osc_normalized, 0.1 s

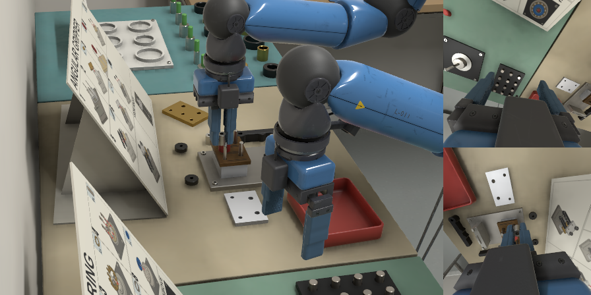R 553 -122 108, 0 0 -100, 100 1 0, 15. L 533 216 163, 0 0 -100, 24 -97 0, 94. Base. Camera 819 961 770, -20 -83 -52, -98 22 4

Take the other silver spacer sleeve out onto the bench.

[0.064, 0.082, -0.100, 0.000, 0.000, 0.000, 1.00, 0.000, 0.000, 0.000, 0.000, 0.000, 0.000, -1.00, 0.000, 0.000, 0.000]
